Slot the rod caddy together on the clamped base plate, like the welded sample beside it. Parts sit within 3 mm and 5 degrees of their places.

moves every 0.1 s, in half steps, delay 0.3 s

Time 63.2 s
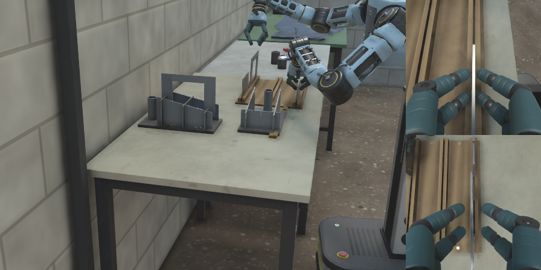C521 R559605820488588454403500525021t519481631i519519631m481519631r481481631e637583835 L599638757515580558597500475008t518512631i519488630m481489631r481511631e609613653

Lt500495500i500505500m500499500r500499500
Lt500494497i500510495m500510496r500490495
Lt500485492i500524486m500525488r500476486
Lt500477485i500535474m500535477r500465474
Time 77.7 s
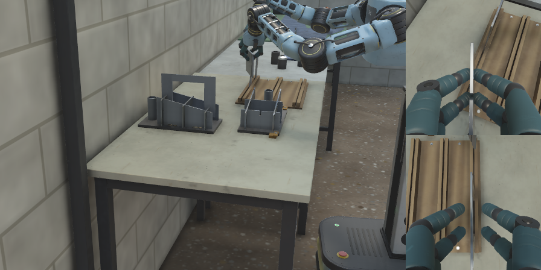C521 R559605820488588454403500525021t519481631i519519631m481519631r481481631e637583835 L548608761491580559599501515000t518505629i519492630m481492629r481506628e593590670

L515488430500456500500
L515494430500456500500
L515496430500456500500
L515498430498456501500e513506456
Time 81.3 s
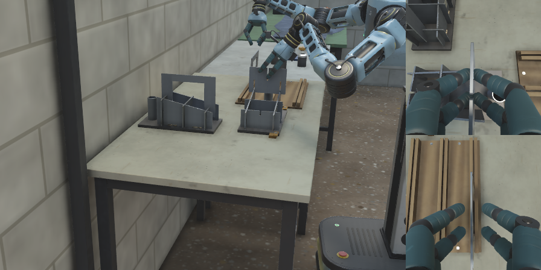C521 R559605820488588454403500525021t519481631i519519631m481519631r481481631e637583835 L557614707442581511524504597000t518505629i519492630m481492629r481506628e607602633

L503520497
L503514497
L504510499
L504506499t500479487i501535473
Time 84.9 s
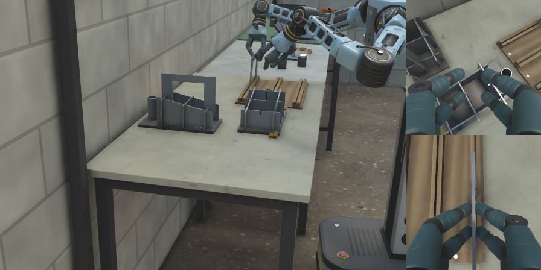C521 R560620820489588455403500525000t518493632i519509632m481509631r481493631e640589835 L556600690454575548574502567022t518519631i519481631m481481631r481519631e623586607

L496498426507544502500
Rt500523485r500534474 L496498426508544504500
L495500424508544501500
L496500423508544501500
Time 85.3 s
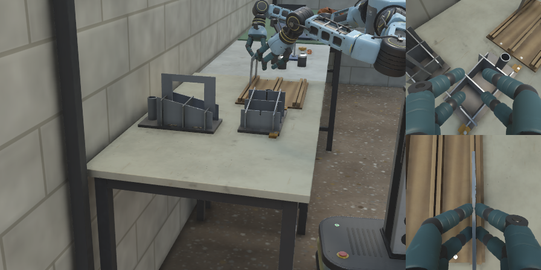C521 R560621819489588455403500525000t518494630i519507631m481508630r481495630e640589835 L555598677468572562589501545022t518519631i519481631m481481631r481519631e633577600

L496500420507544499500
L497500417506546501500
L497502417504544499500
L497502427504538499500
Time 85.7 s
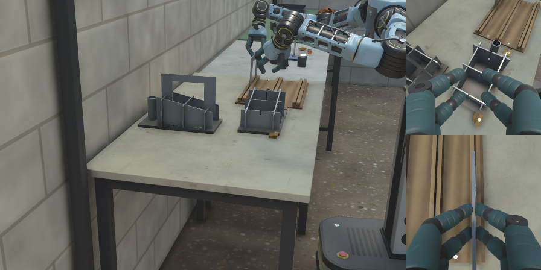C521 R560621819489588455403500525000t518494630i519507631m481508630r481495630e640589835 L553597663485568572598501519022t518519631i519481631m481481631r481519631e633577600

L499502442503530497500
L502502465502520499500
L504500486
hold
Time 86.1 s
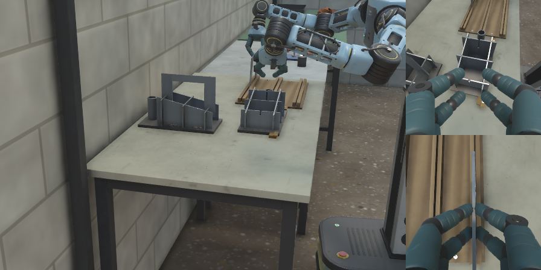C521 R560621819489589455403500525000t518494630i519507631m481508630r481495630e640589835 L552597648504564576600500495022t518519631i519481631m481481631r481519631e625583605

hold
hold
hold
hold
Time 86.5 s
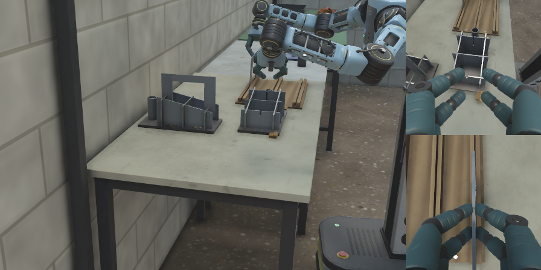C521 R560620819489589455403500525000t518494630i519507631m481508630r481495630e640589835 L553598645509564576599500488022t518519631i519481631m481481631r481519631e622583607

R504498502
L504498502
hold
hold
L504500502
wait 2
R503464503
R503430500498502501500
R502396490 L503498500
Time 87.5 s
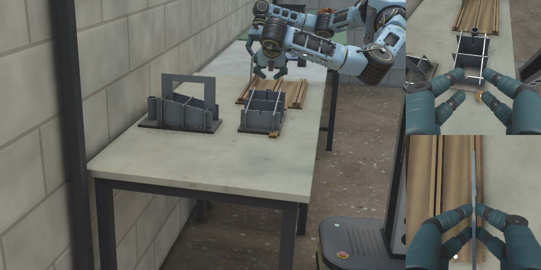C521 R560621820489589455403500525000t518494630i519507631m481508630r481495630e640589835 L553598645509564576599500488022t518519631i519481631m481481631r481519631e622583607

R505380475e476456499
R506382451e480450501
R508394428501500502500e481448502
R511420403e483462498
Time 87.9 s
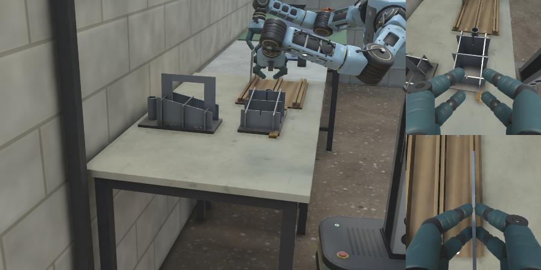C521 R560611819488588455403500526000t518494630i519507631m481508630r481495630e639586836 L553598646509564576599500488022t518519631i519481631m481481631r481519631e622583607

R513442386e478480489
R512468373
R510484370
R509494369
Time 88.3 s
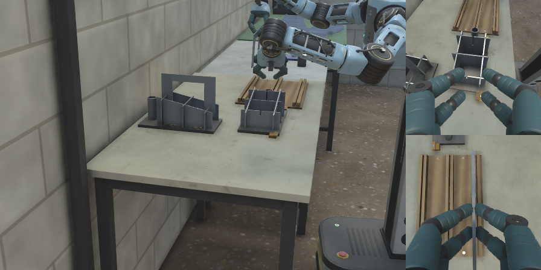C521 R560592808487589455404499526000t518494630i519507631m481508630r481495630e636578836 L553598646509564576599500488022t518519631i519481631m481481631r481519631e622583607

R507496367
R507498367
R506498366
R504498367
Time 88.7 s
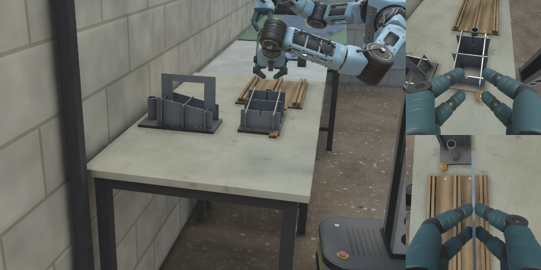C521 R562588785487589456404499526000t518494630i519507631m481508630r481495630e631578832 L553598646509564576599500488022t518519631i519481631m481481631r481519631e622583607

R502498367t500522486m500465472r500534473
R500498368
R497496368e452486426
R494496367
